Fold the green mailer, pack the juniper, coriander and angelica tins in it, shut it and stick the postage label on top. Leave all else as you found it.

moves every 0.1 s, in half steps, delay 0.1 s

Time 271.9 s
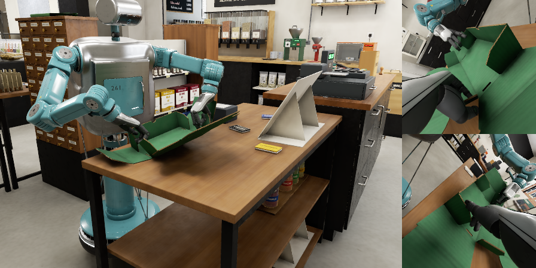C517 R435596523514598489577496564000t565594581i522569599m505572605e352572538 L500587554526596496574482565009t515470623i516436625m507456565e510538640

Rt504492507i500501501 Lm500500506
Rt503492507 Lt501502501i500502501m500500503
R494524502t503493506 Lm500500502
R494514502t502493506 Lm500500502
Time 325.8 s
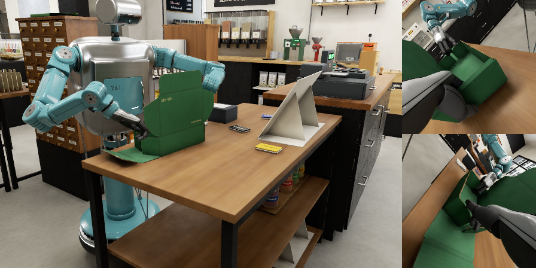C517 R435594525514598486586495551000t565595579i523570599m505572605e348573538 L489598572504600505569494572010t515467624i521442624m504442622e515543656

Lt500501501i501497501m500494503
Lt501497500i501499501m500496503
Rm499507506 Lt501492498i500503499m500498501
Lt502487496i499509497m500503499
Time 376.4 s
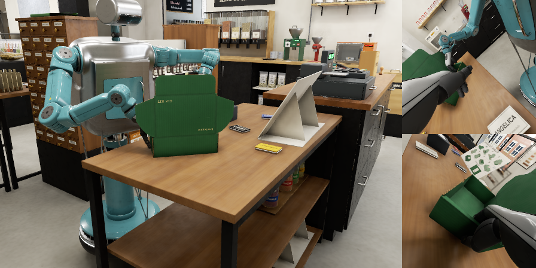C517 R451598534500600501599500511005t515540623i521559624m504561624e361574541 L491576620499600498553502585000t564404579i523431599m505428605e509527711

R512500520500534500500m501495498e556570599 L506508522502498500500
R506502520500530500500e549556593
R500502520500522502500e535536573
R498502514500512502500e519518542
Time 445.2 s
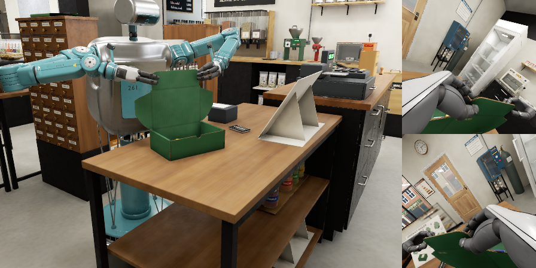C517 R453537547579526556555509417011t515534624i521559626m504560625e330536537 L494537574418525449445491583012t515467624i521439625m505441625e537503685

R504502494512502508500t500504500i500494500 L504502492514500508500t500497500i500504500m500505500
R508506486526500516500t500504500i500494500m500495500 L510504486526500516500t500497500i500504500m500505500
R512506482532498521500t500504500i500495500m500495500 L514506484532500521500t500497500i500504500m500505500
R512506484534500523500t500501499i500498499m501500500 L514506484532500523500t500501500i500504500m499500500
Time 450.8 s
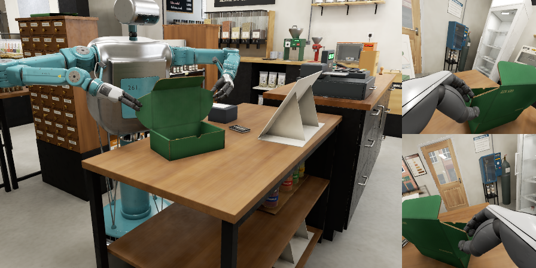C517 R438560536568557545555500417019t515529624i521562626m504563625e319533544 L510560583431557456446499584022t515472624i521436625m504435625e537527697

Rt500504500i500494500m500495500 Lt500497500i500504500m500504500
R500500500t500504500i500494500m500495500 L500500498500502500500t500497500i500504500m500504500
Rt500504500i500493500m500495500 Lt500497500i500504500m500504500
R500500500t500504500m500494499 L500500500t500497500i500504500m500504500
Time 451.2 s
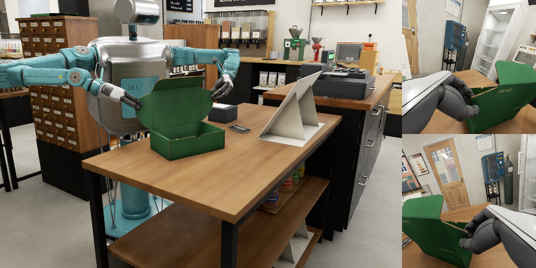C517 R439560537567557547557500418009t516533624i521556626m504558626e320533544 L509560583430557458448499586015t516469624i521440625m504440625e538527696

Rt500504500i500496499m500494500 Lt500497500i500504500m500504500
R504502494500492500500t499504500 L504500494500506500500t499497500i500505500m500504500
R512502484500478500500t500503499i500495498m500500499 L510502484500520500500t499497500i500505500m500505500
R520502476500470500500t501510497i499490497m500499498 L514502472500530500500t500496500i500505500m500505500e515504450
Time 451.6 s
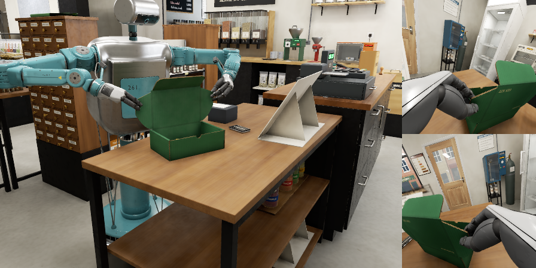C517 R439560536565557550561500420001t515536625i521552626m504551626e321534543 L509560582428557461451499587005t515465624i521446625m504445625e538528696

R526502474500466500500t501516494i499486495m500497498e545518469 L513502464500534500500t501500500i500501500m500499500e515510438
R532500479500466500500t501518493i499486494m501496498 L509498460500534500500t501495498i500503498m500500499
R536498483498466500500t501518493i498485494 L503500460500534500500t501488495i499507496m500502498
R538500487500466500500t501519493m500497499 L497500458498534500500t501482493i499510495m500505497
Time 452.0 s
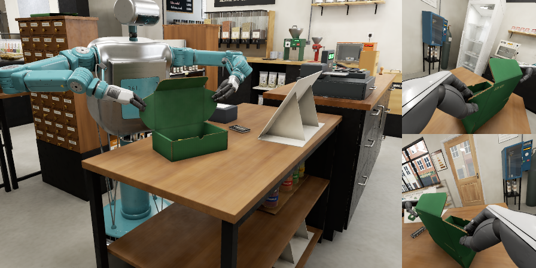C517 R444561532552557564578500437000t517536624i525549625m504550623e329537537 L511560576421557479474499597001t515464624i521449625m504447625e541530683

R540498491500466498500t500519493i494488495 L491502458498534500500t502484494i499509496
R538498497500472498500t500510497i496494498m500499500 L487502464500526500500t502492498i500504499m500501500
R530502498t501500500i501501500m500500499 L488502472500514500500t501500500i500499500m500499501
R522504500t503499500i504502501m501499499 L490500478t501501500i500498500m500498501
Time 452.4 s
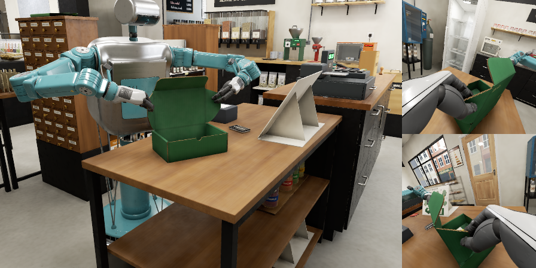C517 R451560529537557573589500455000t514535624i522548625m504552625e344543532 L511560569418557495494500600000t514464624i521450624m504449623e541533668

R520502500t503499500i502503501m501500498 L492500482t501501500i500497500m500497501
R520500500t502499500i502503501m500501499 L492500482t501501499i500497500m500496500
R522500502t501499500i501503501m500503500 L490502482t501502500i500497500m500496500
R522502502t500493499i500512500m500510501 L490502480t501510500i500487500m500488500
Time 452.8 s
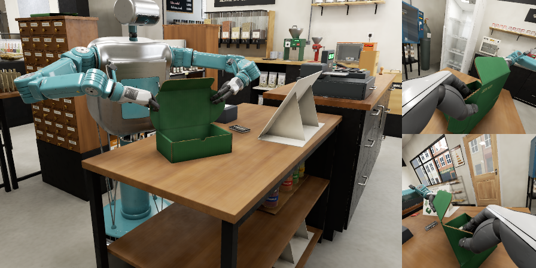C517 R455560529537557573589500455004t516532625i526551626m505552623e348544530 L509560565418557496495500600006t515466623i521446624m504446624e541534663

R522502500t500486499i499516500m500513501 L490502480t500514501i500484501m500487501
R522500500t499484498i498515499m500514501 L490500482t500510501m500487501
R522500502t499487498i497511499m499510501 L488500482t500503501
R520500504t500496500 L488500484t500499500e498492486
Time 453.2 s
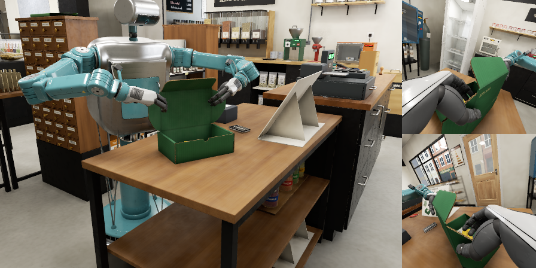C517 R460560530537557573589500455034t515518624i525567626m505567624e352544530 L507560561418557496495500600033t515479624i521431625m504431625e540534659

R516500504t500503501i497503500 L490500486i500499500
R498500496504506502500t500499501i498508500m500508500 L504500498504494504500t500503499i500495500m500496500
R472498482514516506500t500492500i499513500m500513500 L528500518512484510500t500511500i500490500m500490500
R452498471520524508500t500488500i500514500m500514500e448482509 L545498533516476514500t500516500i500485500m500486500
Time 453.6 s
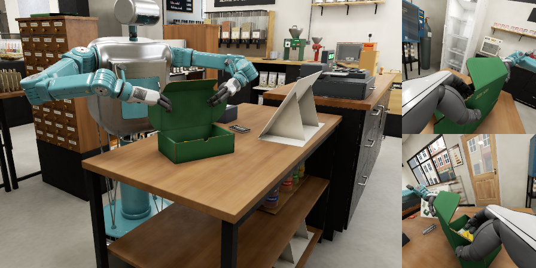C517 R461560529539556573588502452044t515515624i521575625m504574625e354545529 L507560559417556495492498600038t515479624i521427625m504427625e540533657

R447496467522526508500t500492500 L551496537518472516500t500512500i500489500
R447498467522526510500t500498500 L551496535518472516500t500506500
R449498467522528510500 L551498535518474516500t500501500
R448498469522528510500t500502500 L549498535518474516500
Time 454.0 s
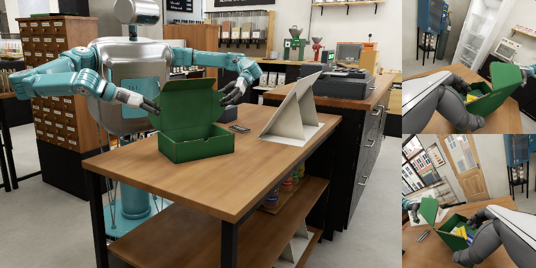C517 R451559523549547573577516438064t515506624i521586625m504586625e343541531 L517559566413547484474483595064t515493624i521414625m504415625e541531667

R450496473522526510500 L543496535518472516500
R458494485522526510500 L529494532518472514500
R470492500522526510500 L514492528520474514500
R480490512522526512500 L498490524520476514500
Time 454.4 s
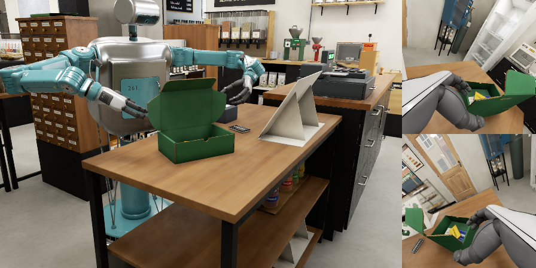C517 R442558518560540569561532428063t515508624i521586625m504586625e334537535 L525558573413540473459468585064t515492624i521414625m504414625e541529677

R488488522522526514500 L484488520520474514500e495472536
R492486528520526514500 L478486520522474514500
R491486532522524514500 L474484520522474514500
R491486532522524514500 L474486518522476514500
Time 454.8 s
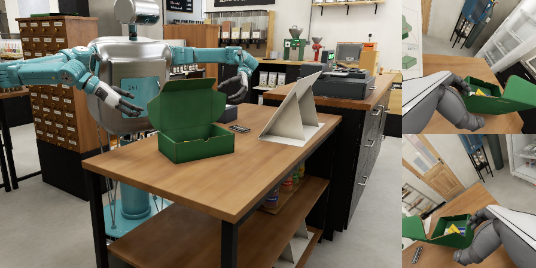C517 R440556522568537564546546424063t515508624i521586625m504586625e328533538 L522555576414536464449453572064t515492624i521414625m504414625e541524684

R494486530522526514500 L476486518522476514500
R493486532522526514500 L474486520522474514500
R493484532522526514500 L474484520522474514500
R493484532522524514500 L474484518522474514500
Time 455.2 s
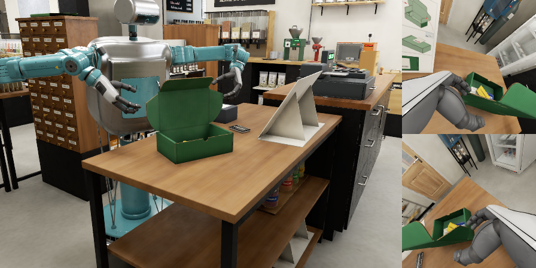C517 R438552529576535555524564427063t515508624i521586625m504586625e325530539 L516552580419534452443436551064t515492624i521414625m504414625e540521689

R494486530522524514500 L474484518522474514500
R496488524518520510500 L480488516518480510500
R498494512
L498500500502498502500
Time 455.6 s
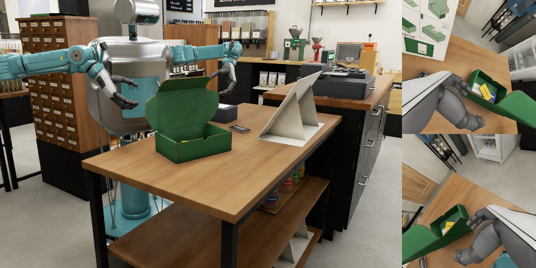C517 R437549534581534547507574433063t515508624i521586625m504586625e325528539 L512549583425535444441426533064t515492624i521414625m504414625e539518692

hold
R500500500500500500500
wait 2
L498500500i501501501
hold
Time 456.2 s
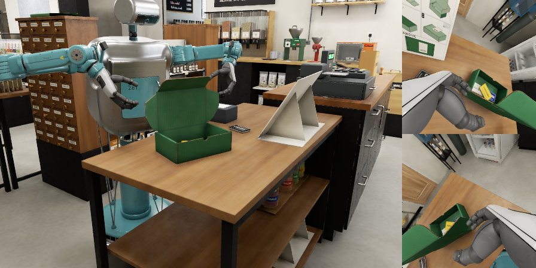C517 R437549534581534547507574434063t515508624i521586625m504586625e325528539 L512549583425535444442425533064t515492624i521414625m504414625e539518692

R488500492498498498500t500507500i500494500m500495500 L510500508498504500500t500494500i500506500m500506500
R470500480496492496500t500513500i500488500m500489500 L528498522496508496500t500488500i500510499m500511500
R468502473490484494500t500513500i500488500m500488500 L536502525490512492500t500488500i500510499m500512500
R484504476484476490500t500503500i500498500m500499500 L528506512486518488500t500498500i500501500m500501500
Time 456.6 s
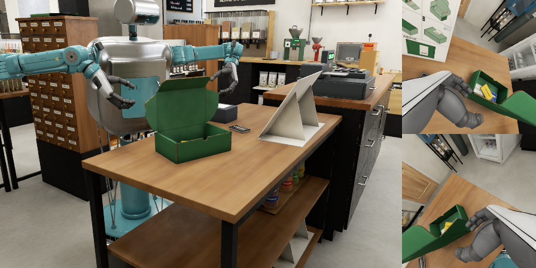C517 R433550532580534549511573432046t515516624i521578625m504578625e323527541 L515549586423535446442427536048t515485624i521422625m504422625e538519694

R504510480482472488500t501511499i499494499m500498500 L516512500482522486500t501490498i499507499m500503499
R512512482482470486500t500501500i500497500m500497500 L510512492480524484500t500498500i500504500m500503500
R514512484482468486500t500504500i500495500m500497500 L508512492480526484500t500497500
R514510484480468486500t501513497i500489498m500493499 L508512492480526484500t500493499i500505500m500503500
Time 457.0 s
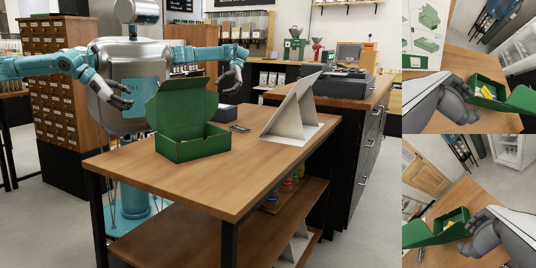C517 R434551528572534561531562428034t516523624i521572625m504574625e322529542 L519552586419537454442439554036t516478624i521428625m504427625e538521696

R516512484480470486500t500501500i500499500m500499500 L508514492480526484500t500500501i500501500m500501500
R516512486480470486500t499495501i500504501 L506512492480524484500t500495500i500503500m500503500
R514512486480468486500e526512482 L506512492480524484500t500504501i500498501m500500501
R514510484480468486500 L506512490480526484500t500503500m500499500e504504486
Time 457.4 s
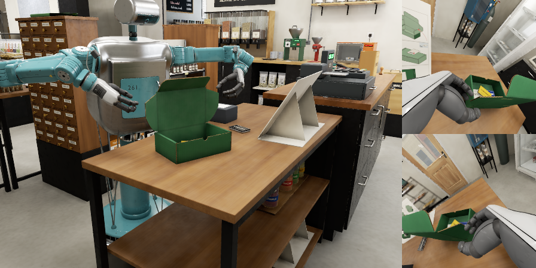C517 R437554526561536571553548430032t515524624i521571625m504572625e327532539 L520554585416540464447455572030t515475624i521430625m504429625e538523694

R516510484480470486500 L506514490480526484500i500498500e504502484
R516510486480470486500 L506512492478526484500
R514512486480468486500 L506514492480526484500
R514512484480468486500 L506512492480526484500
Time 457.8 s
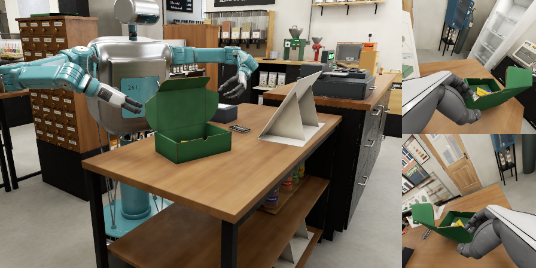C517 R439556523548541578572532439035t515522624i521572626m504572625e333535535 L521557584415546474458472587036t515478624i521428625m504428625e539524690

R516510486480470486500 L506510492480526484500
R516510488480470486500 L506510492480526484500
R516510488480468486500 L506512492480524484500
R514512486480468486500 L504514492480524484500
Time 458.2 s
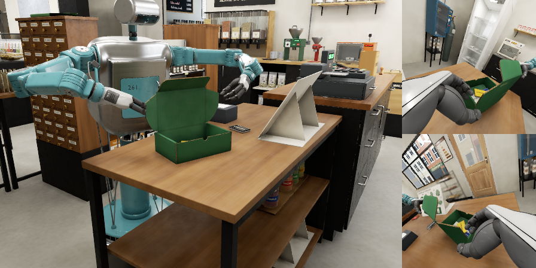C517 R442559520534548581587516453035t515522624i521572626m504572625e342539532 L522559582417553483473489596036t515478624i521428625m504428625e540527685

R516510486482470486500 L502510494484520488500
R516508488482470486500 L502504496492510494500
R512506490484476490500
L500500500500500500500
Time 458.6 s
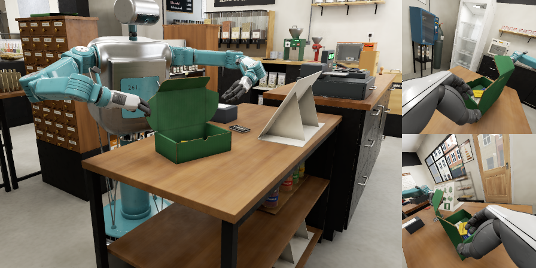C517 R445561517522556580596502473035t515522624i521572626m504572625e354542529 L523561581419557487483500599036t515478624i521428625m504428625e541530681

R500502498498496498500
hold
R500500500500500500500
R504500504t500502500i500498500m500498500 L496500500t500498500i500502500m500502500
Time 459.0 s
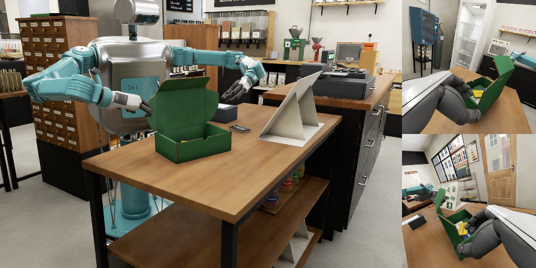C517 R445561517520557580597499476035t515522624i521572626m504572625e357543529 L523561581419557487484500599036t515478624i521428625m504428625e541530681

R514500522500496502500t501504499i500496499m500499500 L474500490500498500500t500496500m500501500
R525502540500492502500t500503500i500497500m500499500 L452500479t500498500m500502500
R531502551t500504500i500495500m500496500 L444500471500498500500t500495500i500504500m500505500e502492488
R529502548500498500500t500506500i500493500m500493500 L450500469t500493500i500507500m500507500e504490478
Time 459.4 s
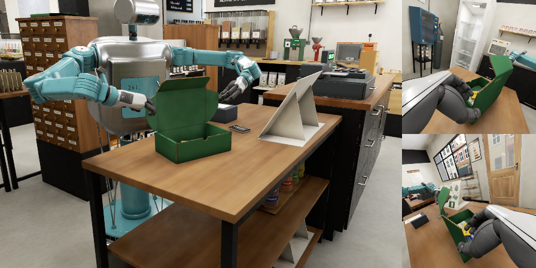C517 R448561522517557580598500479030t515525624i521569625m504571625e358543529 L517561579419557486483500598031t515476624i521430625m504430625e541530681

R521500540t500506500m500489500e496500498 L460498473t500495500m500505500
R516498528t500503500i500495500m500495500 L472500482t500492498i500505499m500502499
R508498516t500503500i500496500m500495500 L484498492t500499500i500501500m500502500
Rt500503500 Lt500498500i500504500m500504500
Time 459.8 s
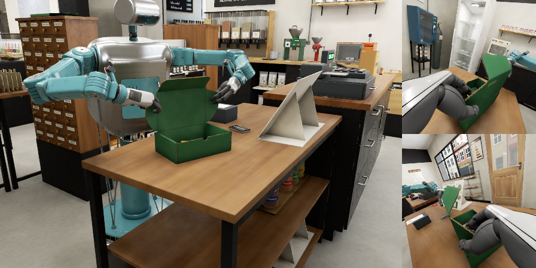C517 R452561529516557580598500480016t515530624i521562625m504562625e358544528 L510561574419557486482500598018t515469624i521437625m504436625e542528677

Rt500499500i500499500m501500500
Rt500505499i500495499m500498500 Li500501500m500501500
Rt500501500i500498500 Lt501489497i499506498m500503499
Rt500504500i500496500m500495500 Lt500497500i500504500m500504500
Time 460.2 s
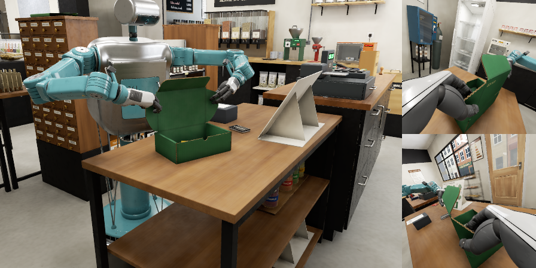C517 R453562530517557580598500480012t515532624i521559625m504560625e358544528 L509561574419557485482500598013t516467624i521440625m504439625e542528676

Ri500496500m500495500 Lt499499501i500501501
Rt500504500i500495500m500495500 Lt499506502i500496501m500504501
Rt500504500i500495500m500495500 Lm500504500
Rt500501500i500498500m500499500 Lt500503500m500505500
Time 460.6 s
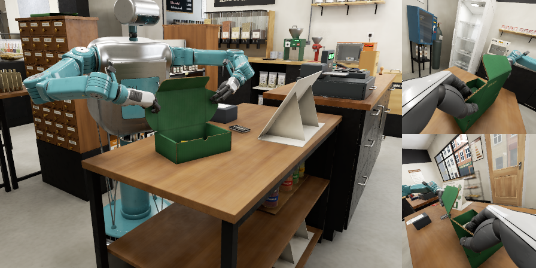C517 R453562530517557580598500480003t515536624i521554626m504554625e358544528 L509561574419557485482500598008t515465624i521441626m504443625e542528676

Rt501511496i499492496m500497498 Lt500498500i500501500m500503500
Rt502522491i499486493m500495496 Lt501486496i500509497m500502498
Rt503527488i498482491m501493496 Lt502477491i499515494m501505496
Rt503525489 Lt503473488i499517493m501507496
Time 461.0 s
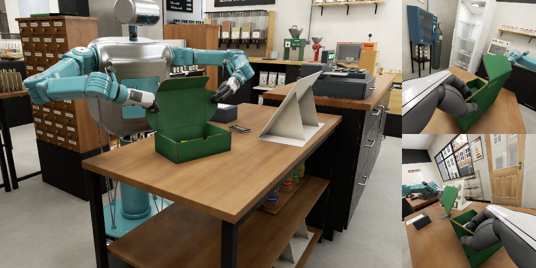C517 R453562530517557580598500479000t516539624i522553625m504551624e358544528 L509561574419557485482500598000t515461623i521444624m504447624e542528676

Rm501493497 Lt503477490m501509496
Ri495482491 Lt502478490
hold
Lm500509495
